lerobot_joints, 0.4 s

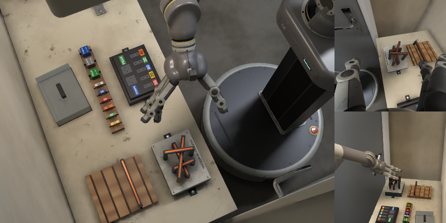R joints 80 65 71 131 -38 32 12, 487 58 217, 20 69 -69, 96 -28 0, 152, tips 0 -93 175, 30 123 159, 0 90 178, -30 122 160. Torso joints 941. Camera 691 348 1256, -13 -29 -95, -91 41 0
{"j1.pos": 80.2, "j2.pos": 64.8, "j3.pos": 71.0, "j4.pos": 130.6, "j5.pos": -37.6, "j6.pos": 32.0, "j7.pos": 11.5, "grip.pos": 100, "thumb_x.pos": 0.0, "thumb_y.pos": -92.9, "thumb_z.pos": 175.5, "index_x.pos": 30.3, "index_y.pos": 123.1, "index_z.pos": 158.5, "middle_x.pos": 0.0, "middle_y.pos": 90.4, "middle_z.pos": 178.0, "ring_x.pos": -30.3, "ring_y.pos": 121.7, "ring_z.pos": 159.7, "t1.pos": 941.2}

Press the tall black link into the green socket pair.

{"j1.pos": 80.7, "j2.pos": 65.0, "j3.pos": 71.3, "j4.pos": 130.6, "j5.pos": -37.6, "j6.pos": 32.8, "j7.pos": 10.9, "grip.pos": 100, "thumb_x.pos": 0.0, "thumb_y.pos": -92.2, "thumb_z.pos": 175.6, "index_x.pos": 30.3, "index_y.pos": 124.7, "index_z.pos": 157.0, "middle_x.pos": 0.0, "middle_y.pos": 90.9, "middle_z.pos": 178.1, "ring_x.pos": -30.3, "ring_y.pos": 126.0, "ring_z.pos": 155.5, "t1.pos": 941.2}
